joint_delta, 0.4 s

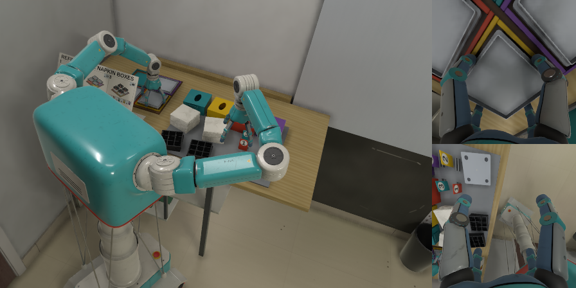R joints 85 67 -56 108 -75 105 74, 418 -259 1127, 0 -1 -100, -98 20 0, 126, tips 0 -73 123, 73 0 123, 0 72 123, -73 0 123. L joints 90 49 -127 62 -52 52 32, 559 381 848, -1 1 -100, 96 30 0, 118, tips 0 65 124, 65 0 124, 0 -67 124, -64 0 124. Torso joints 467. Base. Camera -425 -781 2023, 58 42 -70, 66 -75 9

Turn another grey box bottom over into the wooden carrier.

R505497433466472445510500i500500500m500499500r500500500 L505503500502500505499504t500503500i502500500m500497500r497500500 B500500500
